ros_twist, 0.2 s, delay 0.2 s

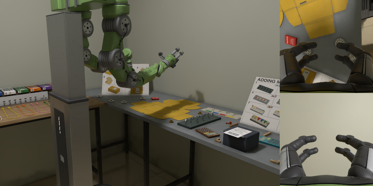R 684 -59 384, 93 14 34, -14 -71 68, 45, tips 18 -30 130, 18 31 130, -18 31 130, -18 -31 130. L 515 274 129, 5 -15 -99, -95 29 -9, 45, tips 18 31 131, 18 -30 130, -18 -30 130, -18 30 130. Base. Camera -642 -1294 510, 61 77 -22, 78 -62 -1

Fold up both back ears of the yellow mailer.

right_twist: {linear: {x: 0.055, y: -0.049, z: -0.104}, angular: {x: -1.45, y: 0.39, z: -0.20}}
right_gripper: {position: 0.045}
right_thumb: {thumb_x: 0.000, thumb_y: 0.000, thumb_z: 0.000}
right_index: {index_x: 0.000, index_y: 0.000, index_z: 0.000}
right_middle: {middle_x: 0.000, middle_y: 0.000, middle_z: 0.000}
right_ring: {ring_x: 0.000, ring_y: 0.000, ring_z: 0.000}
left_twist: {linear: {x: 0.080, y: -0.063, z: 0.011}, angular: {x: -0.03, y: -0.13, z: -0.76}}
left_gripper: {position: 0.046}
left_thumb: {thumb_x: 0.000, thumb_y: 0.000, thumb_z: 0.000}
left_index: {index_x: 0.000, index_y: 0.000, index_z: 0.000}
left_middle: {middle_x: 0.000, middle_y: 0.000, middle_z: 0.000}
left_ring: {ring_x: 0.000, ring_y: 0.000, ring_z: 0.000}
cmd_vel: {linear: {x: 0.000, y: 0.000}, angular: {z: 0.00}}
